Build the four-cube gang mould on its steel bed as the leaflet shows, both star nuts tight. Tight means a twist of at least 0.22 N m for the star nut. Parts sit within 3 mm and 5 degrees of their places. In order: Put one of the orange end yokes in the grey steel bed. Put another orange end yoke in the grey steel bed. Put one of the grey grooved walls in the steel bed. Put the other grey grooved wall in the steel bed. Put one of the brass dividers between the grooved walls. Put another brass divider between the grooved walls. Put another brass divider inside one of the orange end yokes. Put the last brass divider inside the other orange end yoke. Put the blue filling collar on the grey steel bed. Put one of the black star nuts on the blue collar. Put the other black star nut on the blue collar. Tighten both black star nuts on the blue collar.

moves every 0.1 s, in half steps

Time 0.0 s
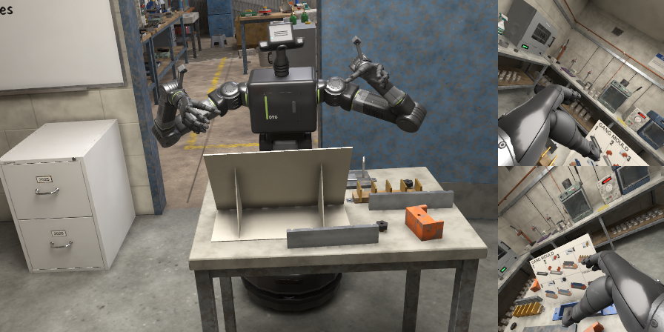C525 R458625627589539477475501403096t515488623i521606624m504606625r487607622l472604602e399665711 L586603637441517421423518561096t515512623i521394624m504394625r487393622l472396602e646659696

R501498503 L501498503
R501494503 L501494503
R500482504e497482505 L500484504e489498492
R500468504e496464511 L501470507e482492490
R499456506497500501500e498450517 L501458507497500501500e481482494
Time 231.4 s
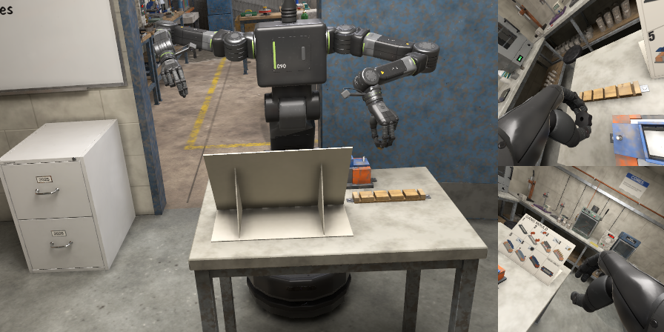C525 R432610658525589462514458410026t514526625i523568626m506567625r490540566l479539559e402572773 L598658630500600500454500589024t515474624i524434625m507434625r490457556l478458551e655601695

L422518539503496499500t502477493i498512497m499511496
L446530528503498499500
L472532514t502479494i498511497
L490526506t502480494m499510496
L502518501i499510497
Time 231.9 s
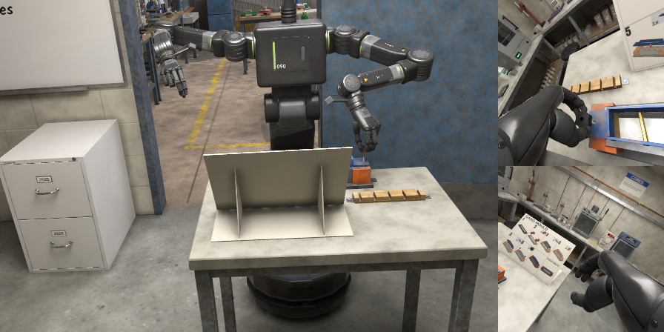C525 R432610658525589462514458410026t514526625i523568626m506567625r490540566l479539559e402572773 L587664635501600501453499588024t515474624i523434626m506434625r490457556l478458551e648606688

Lt502481495
Lt502480495
hold
Lt502479494
hold
L501502498t502481494m500509497
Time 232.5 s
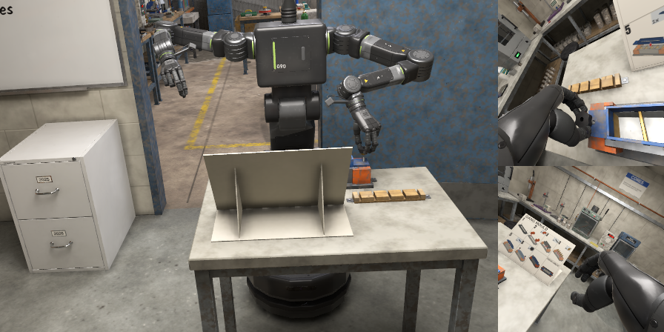C525 R432610658525589462514458410026t514526625i523568626m506567625r490540566l479539559e402572773 L588665635501600501453499588024t515474624i524434625m506434625r490457556l478458551e648607688

L501504498499500502500t502482494i499509497m500508497
L501508498499502502500t502482495
L503508499499502502500t502480494i498510497m500509497
L503510499499502502500t502476492i498512496m500511495
L502510501t502475491i498513496m500512495
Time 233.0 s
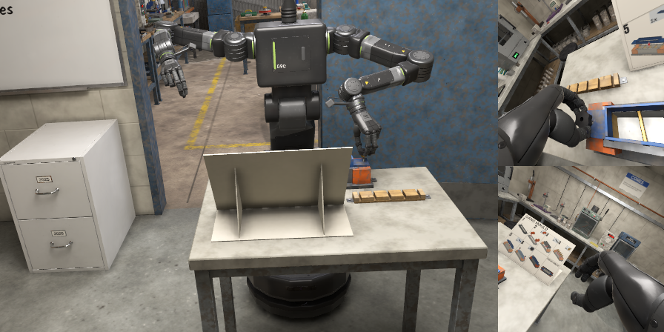C525 R432610658525589462514458410026t514526625i523568626m506567625r490540566l479539559e402572773 L587667635499600500454499589024t515474624i524434625m506435625r490457556l478458551e648608689

L502510501t502474491
L503508499i498514496
L501504498t502474491
Li498513496
Lt502476492m499511496
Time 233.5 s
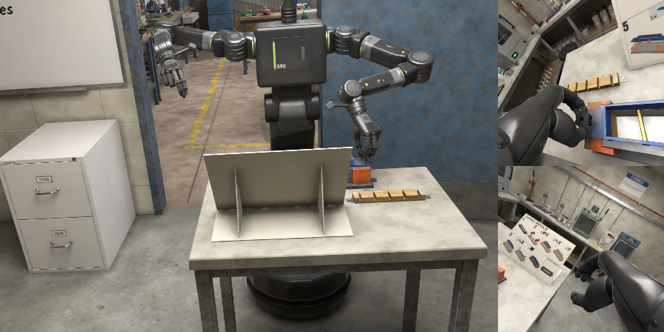C525 R432610658525589462514458410026t514526625i523568626m506567625r490540566l479539559e402572773 L587668635499600501454499589024t515474624i524434625m506434625r490457556l478458551e648608689

Lt502477493i498512496
Lt502478493
L502502501t502479494i499511497m500510497
L502506501t502480494
L502508501498500499500
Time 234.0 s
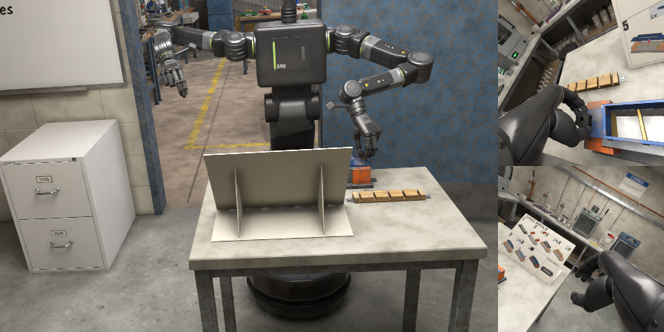C525 R432610658525589462514458410026t514526625i523568626m506567625r490540566l479539559e402572773 L588669635499600500454499589024t515474624i524434625m506434626r490457556l478458551e648609690

L503508499t502481494i498510497m500509496
L502506501499526497500t501485496i498508498m500508497
L502504501501570498500t501487497i499507498m500506497e540474540
L502502501500602500500t501488497m499506498
L502502501502612501500e551456557
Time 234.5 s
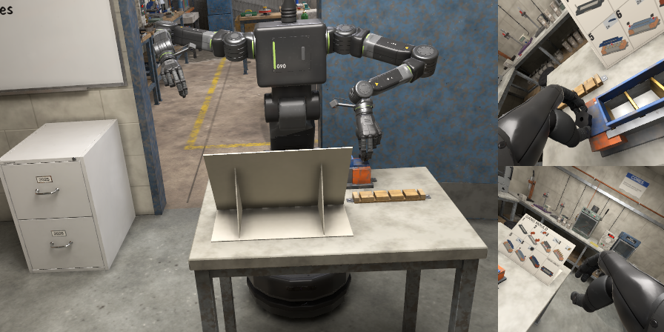C525 R432610658525589462514458410026t514526625i523568626m506567625r490540566l479539559e402572773 L588670635501600500503500600025t515474624i524434625m506434625r490457556l478458551e655605696

L502502501502606501500t501485496i499508498m500507498e534450537
L502502501500586500500t501482495i498510497m500508497
L503500499499572502500t501482495m500509497
L503500499502566501500t500483495
L504500497502564501500t499483495
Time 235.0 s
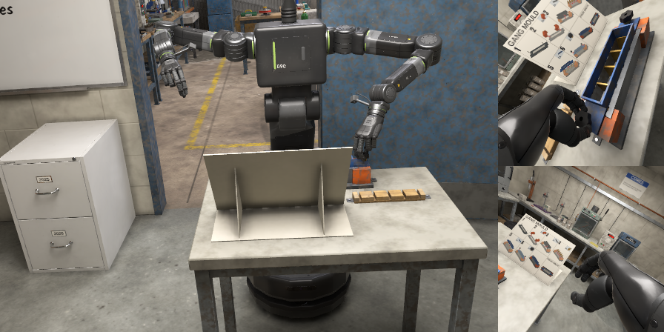C525 R432610658525589462514458410026t514526625i523568626m506567625r490540566l479539559e402572773 L587670636501600500568499573023t517473624i524435625m506435625r490457556l478458551e660596701

L504500497500562500500
L504500497500562500500
L505500496500564500500t499487497i499507499m500506498e486524483
L503500495502578501500t499496499i500502499m500502499e479548480
L502500496502590501500t499501500i500500499m500499500e469556469
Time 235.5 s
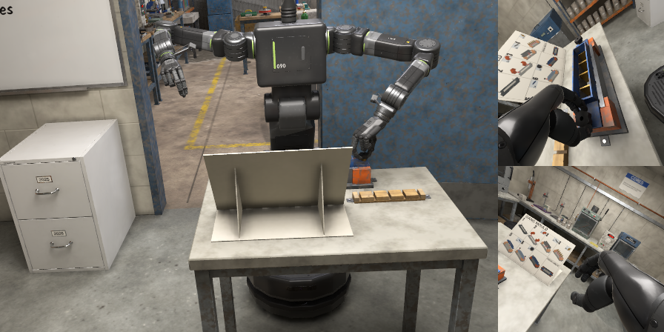C525 R432610658525589462514458410026t514526625i523568626m506567625r490540566l479539559e402572773 L588670636501600499598499521025t518473624i525434625m506434625r490457556l478458551e657599698

L501500498502574501500t499502500i500499500m500499500
L501500498502538501500t499502500i499499500m500498500
Lt499502500i500498500m500497500
L500498500t499505500i500494500m500493500r500501501l500501501
Lt498510500i499489500m500490500r500501502l500501504
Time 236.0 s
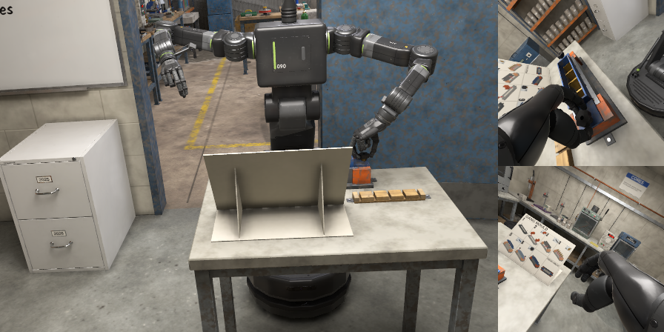C525 R432610658525589462514458410026t514526625i523568626m506567625r490540566l479539559e402572773 L588670635501600499600499496035t517479624i524428625m506430625r490458557l478459552e653604693

Lt498507500i499492500m500489500r500502506l500501503
Lt498503500i500497500m501490500r500501504l501501505
Lt499498500m501495500r500501507l501501504
R506504497t501495500i501505499m500506500 L499502502500476500500t500496500i500501500m500499501l501501504
R519510494502500501500t501490500i501509499m500510500 L499502502500438500500t500490499i499503499m500503500r500500502l501500501
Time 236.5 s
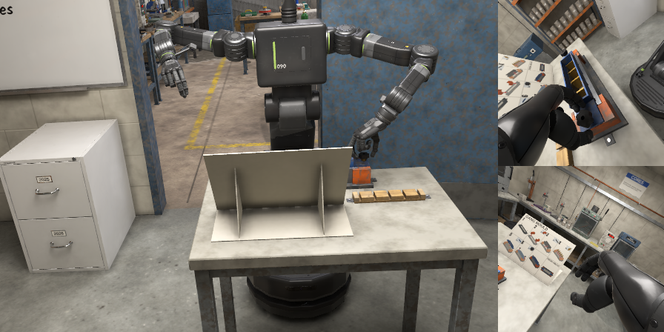C525 R433610657525589462514458410032t515523625i524571625m506571625r490540566l479539559e402572773 L588670635500600499600500507042t516481624i524423625m506425624r490460565l479461559e654603694

R532518492505500503500 L501502503501416498500t501485498i499507499m500506499r500500497l500499498
R542524489506500506500t500495500i500505500 L502502501500418500500t499502501i500501501m500499501r500500501l500500501
R551528487506500506500 L501500498499428502500t499508501i500499501
R554532484507500504500 L498500499499430502500t500509501r500500502l500500502
R560536482509500505500 L498498499500428500500t500504500i500499500m500499500l501500501e508522523
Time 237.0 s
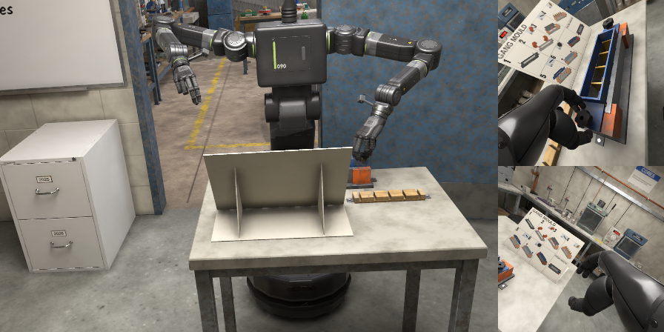C525 R444618655522592468516464408046t515516625i524577625m506577625r490540566l479539559e401567764 L588671636501600500573500568042t515482624i523425626m506425625r490460566l478461560e659600702

R562540482511500506500 L497498501500426500500t500501500e500548521
R568542480510502508500 L503500499500420500500e493562517
R576548478510502508500 L501500498497410501500t500499500
R584550475511502508500 L502498496498400499500
R588554473511502508500 L500498496498394499500
